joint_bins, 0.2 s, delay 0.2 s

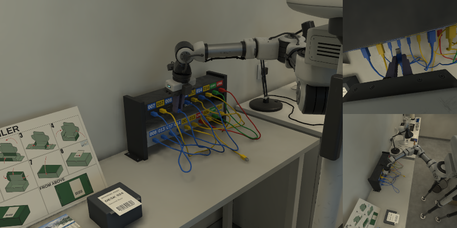R joints 51 95 -90 103 -94 82 -128, 789 1 955, 21 0 -98, 0 -100 0, 13. Torso joints 664. Camera -183 848 1457, 71 -60 -38, -65 -76 -3

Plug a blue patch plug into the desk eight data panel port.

128 128 128 128 128 128 128 0 128
